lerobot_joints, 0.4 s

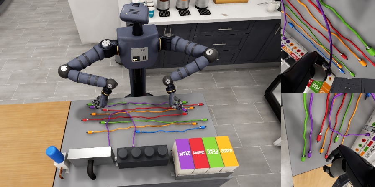R joints 84 63 -101 134 52 -110 19, 362 -366 972, -22 -87 -45, 67 20 -71, 5, tips 15 32 124, 16 62 126, 6 43 74, -10 40 66, -22 39 59. L joints 104 41 -126 128 41 -81 2, 492 245 972, 51 76 -39, -38 61 69, 0, tips 15 -44 122, 15 -61 125, 6 -45 63, -10 -43 56, -22 -41 51. Torso joints 721. Base. Camera 1160 -130 2052, -61 8 -79, 15 99 -2
{"right_j1.pos": 83.8, "right_j2.pos": 63.0, "right_j3.pos": -100.9, "right_j4.pos": 134.3, "right_j5.pos": 51.8, "right_j6.pos": -109.7, "right_j7.pos": 19.4, "right_grip.pos": 5, "right_thumb_x.pos": 15.1, "right_thumb_y.pos": 32.5, "right_thumb_z.pos": 124.3, "right_index_x.pos": 15.8, "right_index_y.pos": 61.6, "right_index_z.pos": 125.7, "right_middle_x.pos": 6.2, "right_middle_y.pos": 43.4, "right_middle_z.pos": 74.5, "right_ring_x.pos": -9.9, "right_ring_y.pos": 40.3, "right_ring_z.pos": 65.7, "right_little_x.pos": -21.6, "right_little_y.pos": 39.0, "right_little_z.pos": 59.3, "left_j1.pos": 104.3, "left_j2.pos": 41.2, "left_j3.pos": -125.6, "left_j4.pos": 128.4, "left_j5.pos": 40.7, "left_j6.pos": -80.8, "left_j7.pos": 2.2, "left_grip.pos": 0, "left_thumb_x.pos": 15.0, "left_thumb_y.pos": -43.7, "left_thumb_z.pos": 122.2, "left_index_x.pos": 15.4, "left_index_y.pos": -61.0, "left_index_z.pos": 125.3, "left_middle_x.pos": 6.2, "left_middle_y.pos": -45.0, "left_middle_z.pos": 62.8, "left_ring_x.pos": -10.2, "left_ring_y.pos": -42.7, "left_ring_z.pos": 56.1, "left_little_x.pos": -21.8, "left_little_y.pos": -41.3, "left_little_z.pos": 51.0, "t1.pos": 720.9, "forward.pos": 0.0, "left.pos": 0.0, "turn_left.pos": 0.0}

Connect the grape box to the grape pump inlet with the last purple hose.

{"right_j1.pos": 82.1, "right_j2.pos": 64.8, "right_j3.pos": -100.5, "right_j4.pos": 130.4, "right_j5.pos": 60.4, "right_j6.pos": -111.2, "right_j7.pos": 30.6, "right_grip.pos": 7, "right_thumb_x.pos": 15.1, "right_thumb_y.pos": 31.2, "right_thumb_z.pos": 124.6, "right_index_x.pos": 15.6, "right_index_y.pos": 63.1, "right_index_z.pos": 126.0, "right_middle_x.pos": 6.2, "right_middle_y.pos": 43.3, "right_middle_z.pos": 74.5, "right_ring_x.pos": -10.0, "right_ring_y.pos": 40.3, "right_ring_z.pos": 65.4, "right_little_x.pos": -21.0, "right_little_y.pos": 38.9, "right_little_z.pos": 59.3, "left_j1.pos": 104.3, "left_j2.pos": 41.2, "left_j3.pos": -125.6, "left_j4.pos": 128.4, "left_j5.pos": 40.7, "left_j6.pos": -80.8, "left_j7.pos": 2.1, "left_grip.pos": 1, "left_thumb_x.pos": 21.1, "left_thumb_y.pos": -79.3, "left_thumb_z.pos": 99.5, "left_index_x.pos": 25.5, "left_index_y.pos": -15.6, "left_index_z.pos": 97.8, "left_middle_x.pos": 6.1, "left_middle_y.pos": -45.2, "left_middle_z.pos": 63.0, "left_ring_x.pos": -10.6, "left_ring_y.pos": -42.2, "left_ring_z.pos": 55.9, "left_little_x.pos": -21.3, "left_little_y.pos": -41.1, "left_little_z.pos": 51.4, "t1.pos": 720.7, "forward.pos": 0.0, "left.pos": 0.0, "turn_left.pos": 0.0}
